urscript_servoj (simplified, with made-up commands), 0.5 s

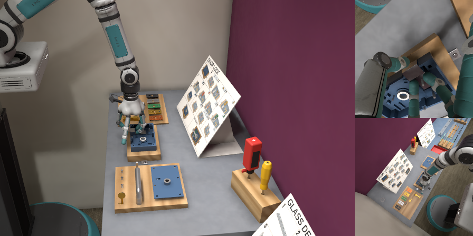R joints 4 47 117 0 16 -2, 494 -29 873, 0 0 -100, 100 -3 0, 34, tips 0 -25 147, 113 -37 129, 14 20 147, -14 20 146, -113 -37 129. Torso joints 826. Base. Camera 452 -1350 1713, 15 85 -51, 99 -16 2
servoj([0.0671, 0.8252, 2.0418, -0.0048, 0.2720, -0.0280])
rq_move(201)
set_thumb([0.000, -0.025, 0.147])
set_index([0.113, -0.037, 0.129])
set_middle([0.014, 0.020, 0.147])
set_ring([-0.014, 0.020, 0.146])
set_little([-0.113, -0.037, 0.129])
set_torso([0.826])
set_base([0.000, 0.000, 0.0000])

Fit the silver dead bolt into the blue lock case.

servoj([0.0671, 0.8242, 2.0433, -0.0048, 0.2707, -0.0286])
rq_move(221)
set_thumb([0.000, -0.017, 0.147])
set_middle([0.011, 0.014, 0.147])
set_ring([-0.011, 0.015, 0.146])
set_little([-0.113, -0.036, 0.129])
